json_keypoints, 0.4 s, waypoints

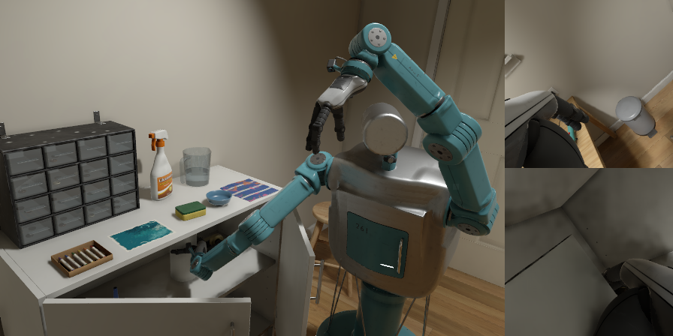R 376 -697 142, 9 -97 -20, -100 -9 0, 96, tips 15 -19 119, 21 108 123, 4 105 125. L 555 0 770, 0 0 -100, -100 0 0, 96, tips 15 12 123, 21 -106 124, 4 -106 125. Camera 1243 383 975, -72 -61 -34, -66 75 5
{"right": {"points": [365.3, -580.2, 166.0, 433.8, -691.9, 141.7, 318.3, -702.5, 141.5], "thumb": [15.2, -19.3, 119.3], "index": [20.9, 107.9, 122.6], "middle": [4.1, 104.9, 124.9]}, "left": {"points": [554.6, 0.5, 889.5, 496.6, 0.4, 769.6, 612.6, 0.5, 769.5], "thumb": [15.2, 12.0, 123.1], "index": [21.2, -105.6, 124.2], "middle": [4.1, -106.2, 125.3]}}

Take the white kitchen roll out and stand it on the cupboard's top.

{"right": {"points": [365.2, -580.2, 166.0, 431.2, -692.2, 141.7, 320.7, -702.3, 141.5], "thumb": [15.1, -2.3, 124.2], "index": [20.9, 100.3, 124.9], "middle": [4.1, 97.8, 125.7]}, "left": {"points": [554.6, 0.4, 889.5, 496.5, 0.3, 769.6, 612.5, 0.4, 769.5]}}
